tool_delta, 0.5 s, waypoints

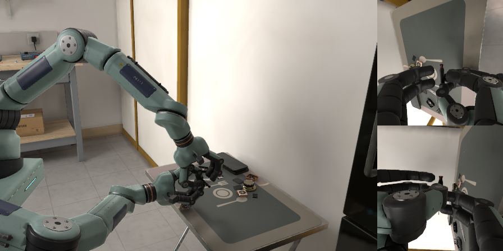R 53 567 1021, 89 0 46, 0 100 0, 0, tips 0 -13 159, 15 10 160, -15 9 160. L 68 557 992, 41 89 21, -79 46 -41, 22, tips 0 23 159, 15 -21 161, -15 -22 160. Camera 668, 1 34 94, 100 -2 0

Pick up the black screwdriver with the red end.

R500500500499500499499t500510495i500491496m500492495 L489458432484500500501t500500500i500500500m500499500
